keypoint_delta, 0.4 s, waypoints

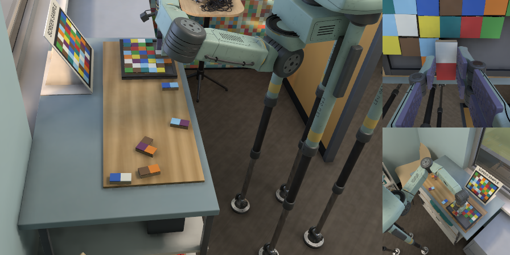R -31 810 1332, 0 100 -1, -16 1 99, 27. Base. Camera 879, 6 66 75, 100 -9 0

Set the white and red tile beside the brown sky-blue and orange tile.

R501503505499500511502499492
